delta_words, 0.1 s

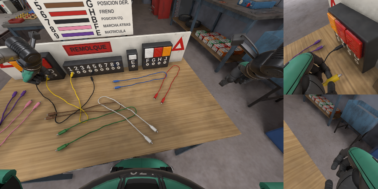R 351 310 311, -17 97 20, 77 0 64, 13, tips 17 27 106, 17 67 107, 6 43 74, -10 40 66, -21 39 60. L -476 363 383, 7 95 32, 99 -10 9, 0, tips 18 -35 106, 19 -56 108, 7 -45 63, -10 -43 56, -22 -42 50. Base. Head 0 46. Camera 450, 0 79 61, 100 0 0

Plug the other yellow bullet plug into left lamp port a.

R right 0 close 1t500500500i500500500m500500500r500500500l500500500 L left 58 down 6 near 9 tipaway 1 ccw 2 tipright 1 open 1t503480488i504519486m500500500r500501500l500500500 B500500500
